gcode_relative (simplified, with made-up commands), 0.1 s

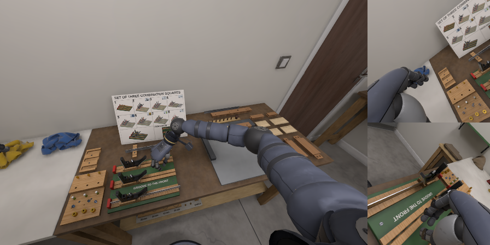R 482 4 64, -3 7 -100, -40 91 7, 9, tips 15 35 125, 24 59 126, 6 59 126, -10 40 66, -21 39 60. L 371 371 389, 0 0 -100, -100 0 0, 96, tips 15 12 123, 21 -106 124, 4 -106 125, -13 -107 122, -28 -104 102. Base. Camera 131 -20 658, 72 -18 -68, -24 -97 0

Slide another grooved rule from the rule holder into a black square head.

T1 G91 G1 X10.4 Y2.7 Z0.1 A0.1 B0.1 C-7.0 S8.4
